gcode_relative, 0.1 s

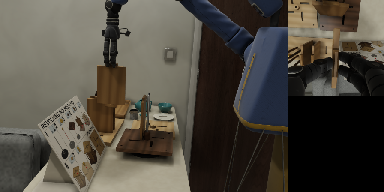R 812 155 425, 0 5 -100, -4 100 5, 6, tips 0 -15 176, 15 13 178, -15 13 178. Base. Camera 460 1403 581, 14 -96 -24, -99 -16 4

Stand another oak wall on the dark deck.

G91 G1 X-20.4 Y11.1 Z13.9 A0.0 B0.0 C0.0 S0.0
